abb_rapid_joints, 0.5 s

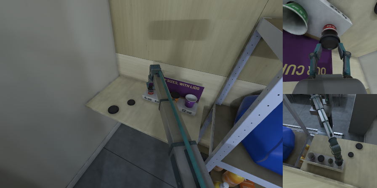R joints -33 94 212 212 0 -73 0, 859 527 124, 30 20 -93, -55 84 0, 50. Torso joints 604. Camera 31 208 783, 68 34 -65, 45 -89 0
MoveAbsJ [-33.0,94.0,212.3,212.3,0.2,-72.5,0.0], vmax, fine, tool0;
g_MoveTo 49.8;
Set_torso [604.5];

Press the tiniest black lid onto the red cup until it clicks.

MoveAbsJ [-33.0,92.3,211.6,211.6,0.2,-70.8,-0.1], vmax, fine, tool0;
g_MoveTo 39.5;
